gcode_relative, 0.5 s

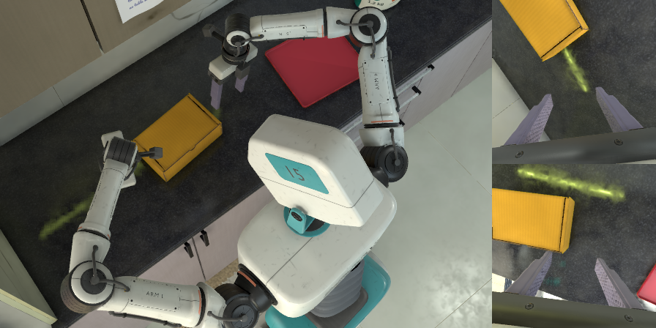R 496 -163 157, 0 18 -98, -1 -98 -18, 80. L 533 193 176, 35 0 -94, -85 42 -32, 80. Base. Camera -130 371 1619, 28 -27 -92, -70 -71 0

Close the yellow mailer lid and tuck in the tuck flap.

T1 G91 G1 X-2.0 Y-49.6 Z17.3
T2 G91 G1 X0.5 Y0.3 Z0.7 A0.0 B0.3 C0.0 S80.3
